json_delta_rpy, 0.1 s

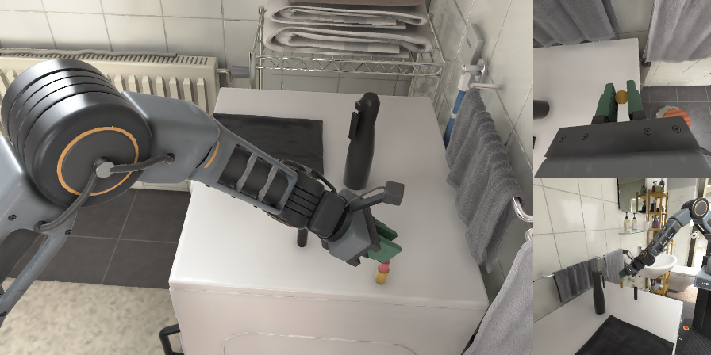R 495 -461 950, 26 -75 -60, -95 -32 0, 18. Camera -19 -416 1551, 70 20 -69, 28 -96 0

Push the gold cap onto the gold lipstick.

{"arm": {"position": {"x": 0.9, "y": -2.2, "z": -1.8}, "grip": 0.00}}
